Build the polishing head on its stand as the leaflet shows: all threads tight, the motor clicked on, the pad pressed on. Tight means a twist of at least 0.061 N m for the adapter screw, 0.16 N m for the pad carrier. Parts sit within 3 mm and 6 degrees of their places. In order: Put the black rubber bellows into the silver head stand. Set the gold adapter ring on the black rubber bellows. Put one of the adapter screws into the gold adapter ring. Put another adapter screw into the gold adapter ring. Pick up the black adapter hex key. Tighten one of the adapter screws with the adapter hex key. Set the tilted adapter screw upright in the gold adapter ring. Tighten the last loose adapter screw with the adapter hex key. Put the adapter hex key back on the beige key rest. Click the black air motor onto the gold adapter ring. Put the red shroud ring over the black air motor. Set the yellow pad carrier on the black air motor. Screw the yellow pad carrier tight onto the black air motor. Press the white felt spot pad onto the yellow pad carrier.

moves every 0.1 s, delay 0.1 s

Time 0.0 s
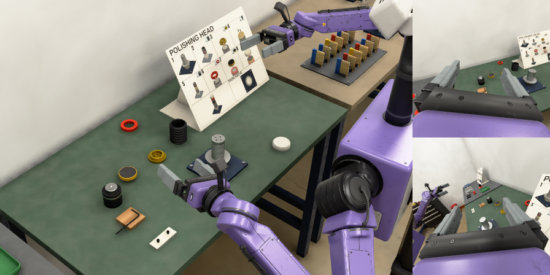C539 R539721629420509441444523579094e665704646 L487720496441507580577533555094e581758411

hold
R500499500
R498496501500502502500
R495491504499505504500
R492486507498509507500
R490481511497512510500
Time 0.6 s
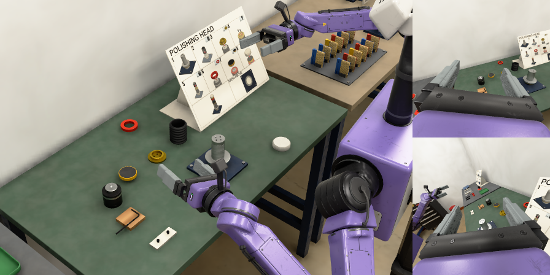C539 R538718630417506444447522582094e665705646 L487720496441507580577533555094e581758411

R489477516497516511500
R490475523497521511500
R493476529498525510500
R497480535498528507500
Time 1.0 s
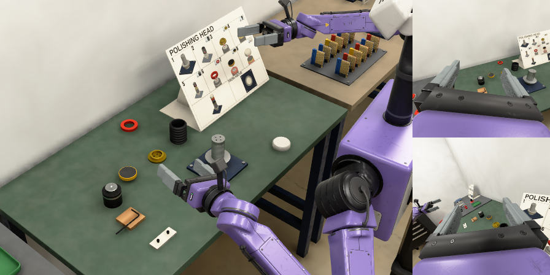C539 R534711635408494460460519590094e667708646 L487720496441507580577533554094e581758411

R503487538499529502500
R509496539500529496500
R517507537501528490500e521521496
R524517532502525484500e523519494
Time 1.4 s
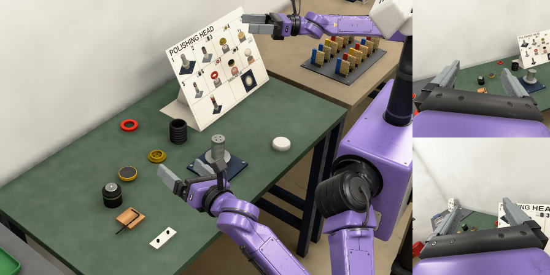C539 R536708649400494497496519598094e674716646 L487720496441507580577533554094e581758411

R531526524502520478500e524517492
R536533514503515474500
R540538503503509471500
R544540493503504469500
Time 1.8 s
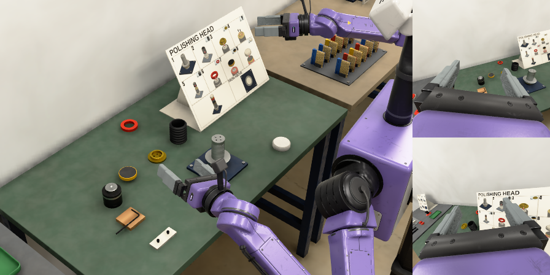C539 R547718656404521517520514597094e683722643 L487720496441507580577533554094e581758411

R546540485502499469500
R546537479502495470500e519506489 Le500499500
R545532476501492472500e517503489
R542529474501490475500e515501491
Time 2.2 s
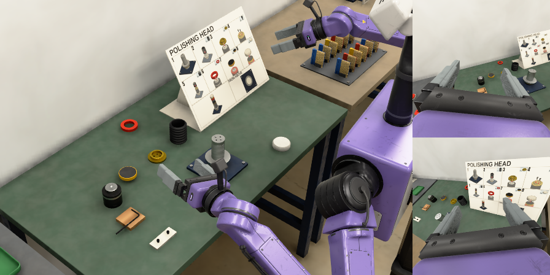C539 R563730650416551515520504598094e690725639 L487720496441507580577533554094e581758411

R537523475500490478500e513502492
R530517478500491483500e509501495
R522512484500493488500e506500497
R513507490500495493500e504500498
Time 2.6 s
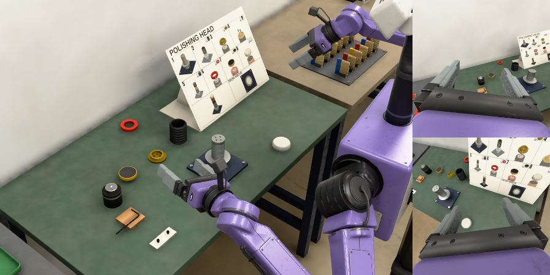C539 R573736643426567508511500599094e693725636 L487720496441507580577533554094e581758411

Re501499499
R502501499
R500500500
hold
hold
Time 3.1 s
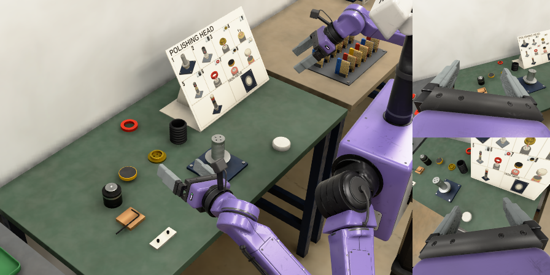C539 R576738641429570506508500600094e694725636 L487720496441507580577533555094e581758411

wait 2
B505500496
B517500486
R499501501500500499500 B529499476
R497503504 B532499473
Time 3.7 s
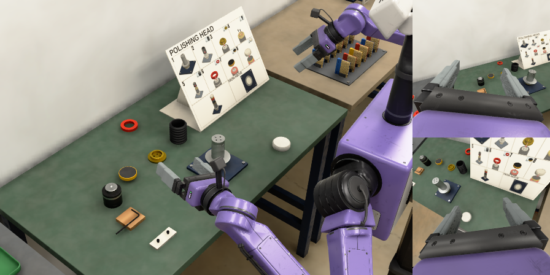C539 R576737642429570507509500600094e694725636 L486720498442506581578533554094e577758414

L496502505 B522500482
R501499500 L501499500
hold
hold
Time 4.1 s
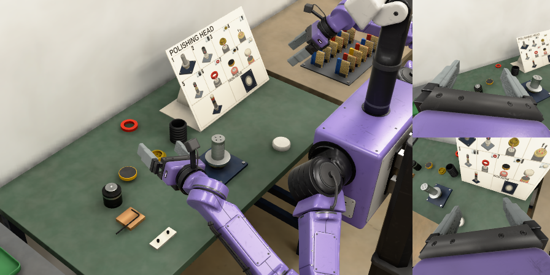C539 R574738652430571510514500599094e692725638 L476721514446507584581533549094e564758422

hold
hold
hold
R501500499
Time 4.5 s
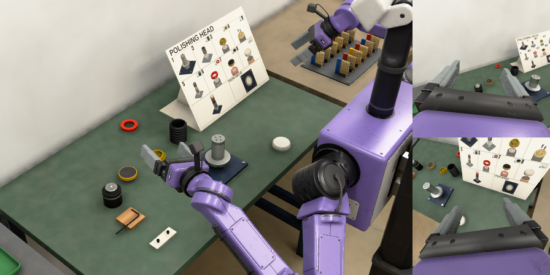C539 R575738651430571510514500599094e692725638 L477720512446507584581533549094e565758422

L502499497
hold
hold
hold
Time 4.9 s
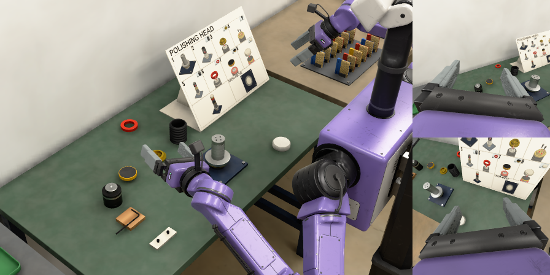C539 R575738651430571510514500599094e692725638 L477720512446507584581533549094e565758422

hold
R490504495
R478510491
R462518486500501501500
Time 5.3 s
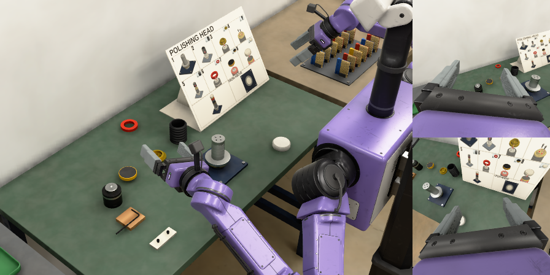C539 R573738651430571511515500599094e690724640 L477720512446507584581533549094e565758422

R451523483500501501497
R445526479500502502500
R442527477500501502495
R441527476501501502500
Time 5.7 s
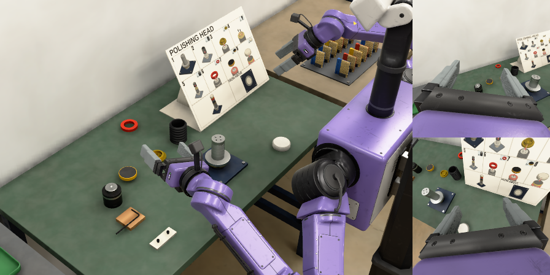C539 R557746645430570511516500599094e676721649 L477720512446507584581533549094e565758422

R441528477501501502500
R441528477501502502496e435501517
R441528477e434504512
R441527477500501502500
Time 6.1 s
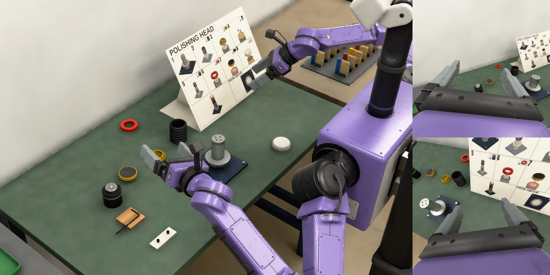C539 R537756637429569513517499598088e654720655 L477720512446507584581533549094e565758422

R441527477500501502497
R441527477500501502500
R441528477500502502500
R441528477
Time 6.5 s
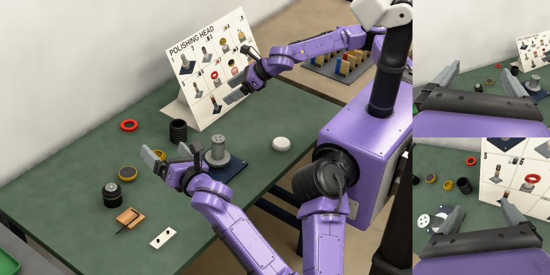C539 R520764630428568514518500598085e636721655 L477720512446507584581533549094e565758422

R441528477501502502497
R442526478
R446524479501501502500
R457520483500501502500
